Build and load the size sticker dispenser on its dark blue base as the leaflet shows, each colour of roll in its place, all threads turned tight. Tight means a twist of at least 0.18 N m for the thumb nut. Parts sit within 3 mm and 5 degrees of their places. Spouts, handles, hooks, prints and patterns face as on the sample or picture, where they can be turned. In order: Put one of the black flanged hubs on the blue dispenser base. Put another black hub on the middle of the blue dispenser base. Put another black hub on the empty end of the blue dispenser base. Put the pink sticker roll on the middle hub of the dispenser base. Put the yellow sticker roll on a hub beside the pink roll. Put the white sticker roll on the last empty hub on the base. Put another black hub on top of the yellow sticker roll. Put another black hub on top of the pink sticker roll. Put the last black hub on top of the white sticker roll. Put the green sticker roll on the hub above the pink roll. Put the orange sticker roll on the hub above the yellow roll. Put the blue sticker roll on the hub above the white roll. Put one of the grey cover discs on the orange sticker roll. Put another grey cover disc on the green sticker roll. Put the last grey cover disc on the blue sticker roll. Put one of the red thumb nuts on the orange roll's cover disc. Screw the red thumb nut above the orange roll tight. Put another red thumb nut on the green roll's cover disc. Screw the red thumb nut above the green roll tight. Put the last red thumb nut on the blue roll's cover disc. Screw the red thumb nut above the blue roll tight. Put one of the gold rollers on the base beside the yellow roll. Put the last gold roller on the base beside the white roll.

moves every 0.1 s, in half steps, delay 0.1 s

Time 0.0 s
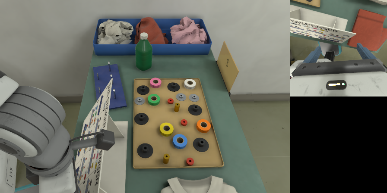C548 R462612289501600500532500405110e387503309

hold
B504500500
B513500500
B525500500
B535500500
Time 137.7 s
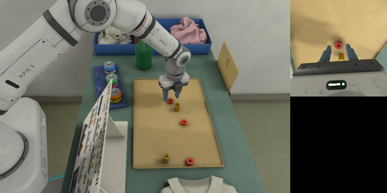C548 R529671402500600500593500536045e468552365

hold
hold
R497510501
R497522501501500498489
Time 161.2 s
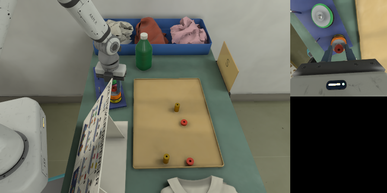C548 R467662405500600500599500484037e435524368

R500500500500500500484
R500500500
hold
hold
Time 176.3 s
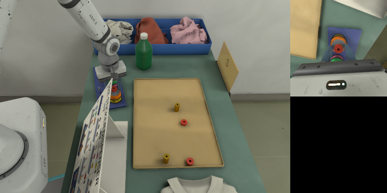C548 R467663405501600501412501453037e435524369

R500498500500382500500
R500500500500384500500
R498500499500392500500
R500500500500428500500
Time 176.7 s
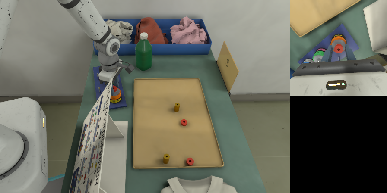C548 R467663405500600501473501404037e435524369

hold
R500498500500494500500
R500500500500500500484
R500500500
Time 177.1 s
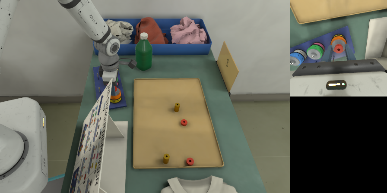C548 R467662405500600501496501400037e435524369

hold
hold
hold
hold
R500500500500506500500
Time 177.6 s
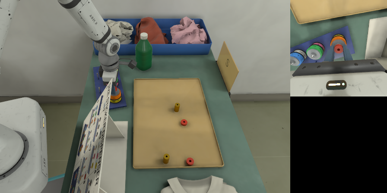C548 R467663405500600501495501400025e435524369

R500500500500538500500
R500500500500568500500
R500500500500558500500
hold
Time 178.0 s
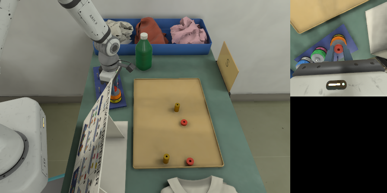C548 R467663405500600501466501406025e435524369

hold
R500500500500500500500
hold
R500500500500518500500
R500500500500550500500
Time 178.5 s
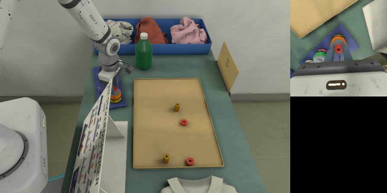C548 R467663405500600501461501408025e435524369

R500500500500574500500
R500500500500584500500
R500500500500566500500
R500500500500536500500
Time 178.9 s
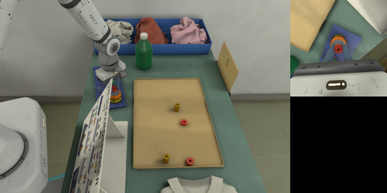C548 R467663405500600501422501438025e435524369

hold
hold
hold
R500500500500532500500
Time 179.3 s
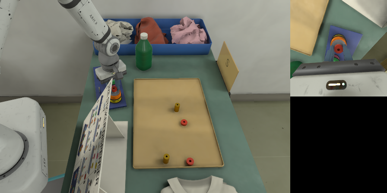C548 R467663405500600501416501445025e435524369

R500500500500566500500
R500500500500584500500
R500500500500578500500
R500500500500552500500
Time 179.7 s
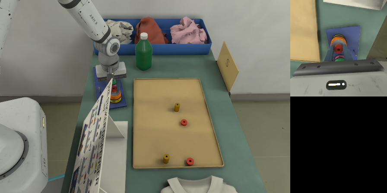C548 R467663405501600501401501485025e435524369

hold
hold
hold
R498500499500528500500
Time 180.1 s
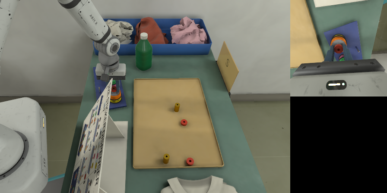C548 R467663405501600501400501501025e435524369

R498500499500550500500
R498500499500542500500
R498500499500520500500
hold
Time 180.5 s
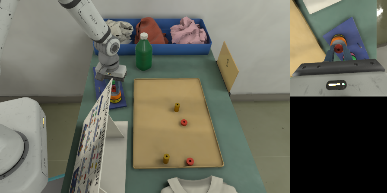C548 R467663405501600501403500524025e435524369

hold
R498500499500528500500
R498500499500550500500
R498500499500544500500
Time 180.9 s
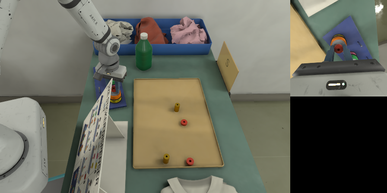C548 R467663405501600501406500535025e435524369

hold
hold
hold
R498500499500504500510
R498500499500504500509
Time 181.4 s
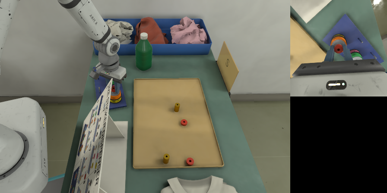C548 R467663405501600501412500547025e435524369

hold
hold
R502498501500476500500
R500498500500430500500
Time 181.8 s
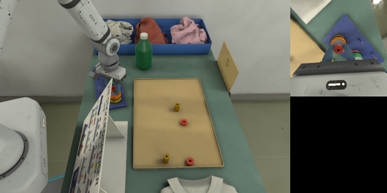C548 R467663405501600501412500548034e435524369

R500500500500420500486
R500500500500452500500
R499500502
hold
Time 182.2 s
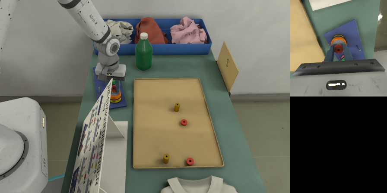C548 R467663405501600501401501511026e435524369

R499500502499518502494
R499500502500556500500
R499500502502568501500
R499500502502546501500
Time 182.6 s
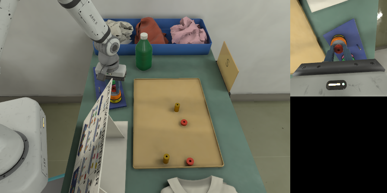C548 R467663405501600500403501522026e435524369

hold
hold
R498500499500506500515
hold
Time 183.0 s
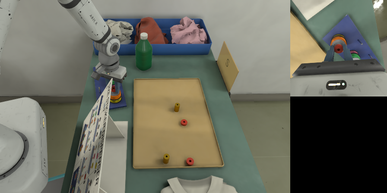C548 R467663405500600501408500539026e435524369

R500500500
hold
R500498500
R500488500
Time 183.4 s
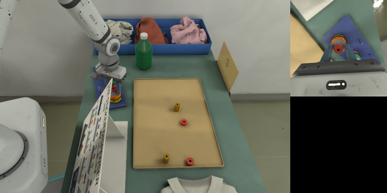C548 R467663405500600501409500541041e435524369

R501474498
R512456495500496500500
R526450487500488500500
R555462477500476500500
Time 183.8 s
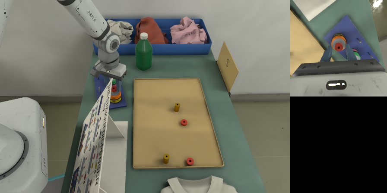C548 R467659405500600501409500541041e434522366

R578484465500468500500
R592504461500464500500
R590514460500462500500
R587518462498460499500
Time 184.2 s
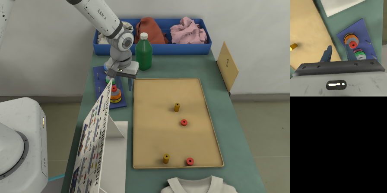C548 R482653399500600501402500522041e439522360

R584518463498460499504
R583518465498460499500
R581516464500462500500
R581516464500462500500
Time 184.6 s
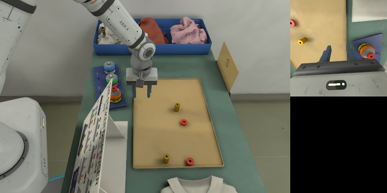C548 R499657391500600500400500494045e449527358

R581516464501460498500
R582518462501460498500
R584520463500460500500
R589522462498460499500
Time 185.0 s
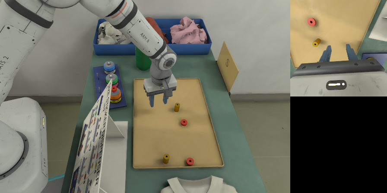C548 R515660384500600501405501467045e459534354

R589526462498462499500
R585532461501466498500
R575538467501470498500
R550536478500480500500
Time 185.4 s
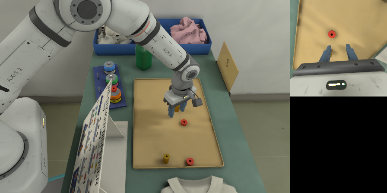C548 R533666376500600500417500444045e470544351

R524530491
R506516497
R501506498499500497500
hold
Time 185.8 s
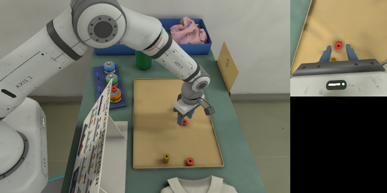C548 R540672373500600500423500437045e475551350

hold
hold
R500508500
R500518500500500500489
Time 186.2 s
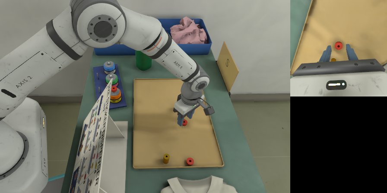C548 R540672373501600500423501437045e475551350

R500524500
R500524500
R498514499
hold
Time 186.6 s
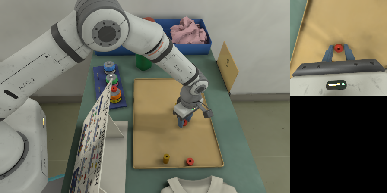C548 R540677373501600500423501437034e476554350

hold
R500500500500500500489
hold
hold
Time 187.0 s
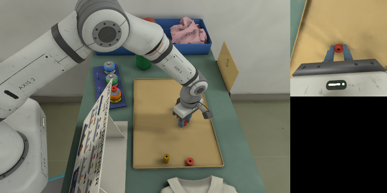C548 R540677373501600500423501437026e476554350

hold
R500500500500500500496
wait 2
R500486500
R496472502500498500500
R477452516500488500500
R450444534500478500500
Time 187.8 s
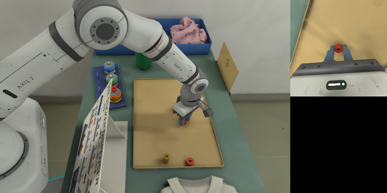C548 R539673373501600500423501436025e476552350

R430450549500468500500
R420462555500462500500
R419474557502460501500
R420478555501460503500
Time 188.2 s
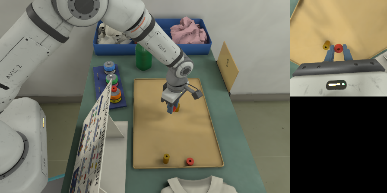C548 R525664383501600500440501420025e466542354

R422482554499460502500
R425484554500460500500
R426486552500460500500
R427484550500458500500
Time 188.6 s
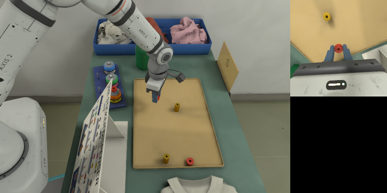C548 R512661393501600500462501408025e457535360

R427486550499458502500
R426484552499460502500
R426484552502460501500
R424484551502460501500
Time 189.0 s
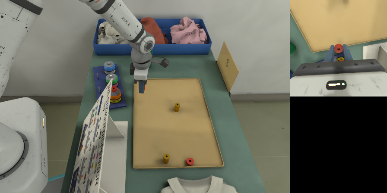C548 R495658405501600500493500400025e448530365

R424484551500460500500
R422484554500460500500
R419486557500460500500
R416490558499460502500
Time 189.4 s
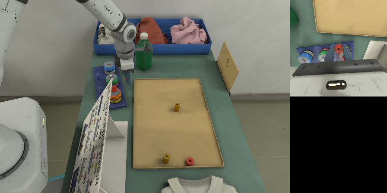C548 R479655415501600500521500402025e439527369

R418496559499462502500
R424506555502468501500
R447516536502480501500
R473522519502484501500
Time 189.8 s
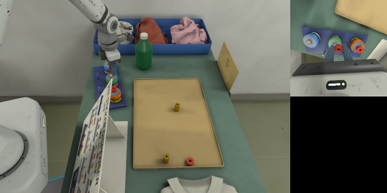C548 R463655426501600501545500410025e430526375

R492516507500456500500
R499506502500418500500
R500500500500396500500
R501498498500392500500
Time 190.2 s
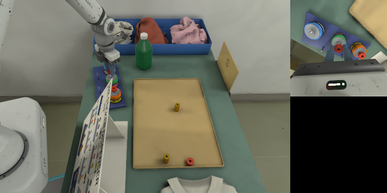C548 R461657428501600501575500434025e429527377

R500500500500390500500
R500500500498390499500
R500500500498390499500
R500498500500390500500
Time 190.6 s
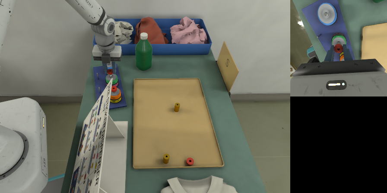C548 R461657428501600501600499504025e429527377

R500498500500390500500
R500500500500390500500
R500500500500390500500
R500500500500390500500
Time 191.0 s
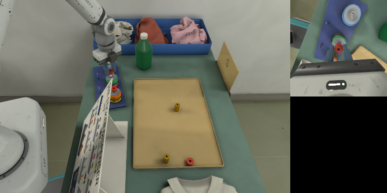C548 R461657428500600501569499573025e429527377

R501498498500390500500
R498500499500390500500
R500500500500390500500
R500500500500390500500
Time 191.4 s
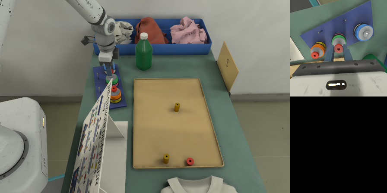C548 R461657428500600501499499600025e429527377

R500500500500390500500
R500500500500396500500
R500500500500432500500
R500498500500472500500
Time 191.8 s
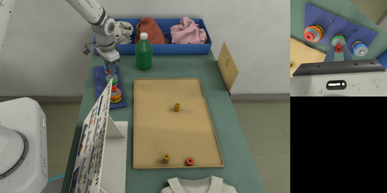C548 R461657428500600501433500574025e430527378

hold
hold
R498500499500500500500
R500504500
R500510500
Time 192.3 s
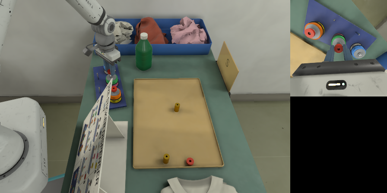C548 R461657428500600501429500570025e429527377

R502516501
R500514500
R500510500
R500508500
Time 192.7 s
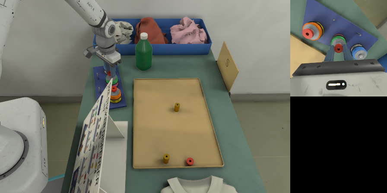C548 R461660428500600501429500570025e430529379

R500508500
hold
hold
R498504499500546500500
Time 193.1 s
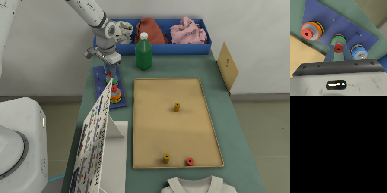C548 R461661428500600501429500570025e431529379

R498504499500592500500
R498504499500618500500
R498504499500622500500
R498504499500622500500
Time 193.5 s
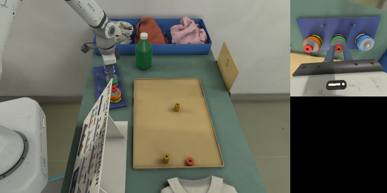C548 R461661428500600501481499598025e431529379

R498504499499622502500
R498504499499622502500
R498504499500622500500
R498504499500622500500
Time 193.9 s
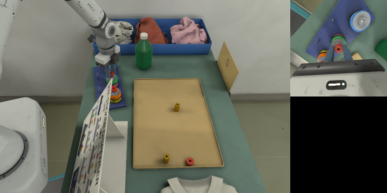C548 R462661428500600501552499585025e431529379

R498504499499622502500
R498504499500622500500
R498504499500622500500
R498504499500620500500
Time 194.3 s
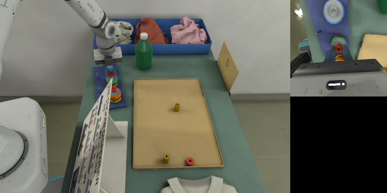C548 R462661428501600501598499518025e431529379

R498504499500620500500
R498504499500622500500
R498504499500622500500
R498504499500622500500
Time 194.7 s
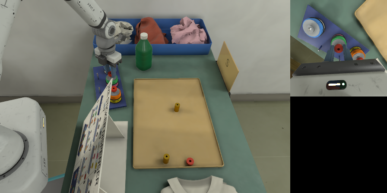C548 R462661428500600501573500431025e431529379

R498504499500622500500
R498504499500622500500
R498504499500622500500
R498504499500622500500
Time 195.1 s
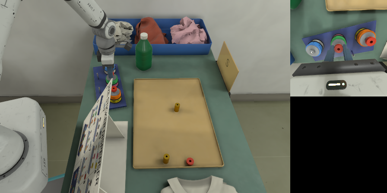C548 R462661428500600501498501400025e431530379

R498504499500622500500
R498504499500622500500
R498504499500622500500
R498504499500622500500
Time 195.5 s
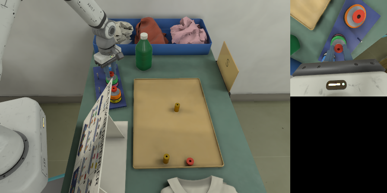C548 R462661428500600501424501435025e431530379

R498504499500622500500
R498504499500622500500
R498504499500614500500
R498504499500574500500
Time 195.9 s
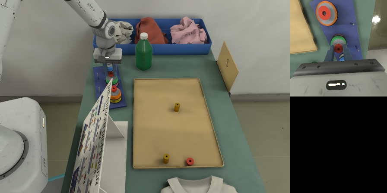C548 R461661428500600501401500513025e431530379

R498504499500532500500
hold
hold
R498504499500500500512
hold
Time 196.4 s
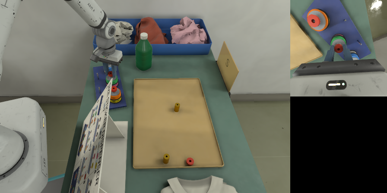C548 R461661428500600501406500535025e431530379

hold
hold
R500498500500492500500
R500498500500454500500
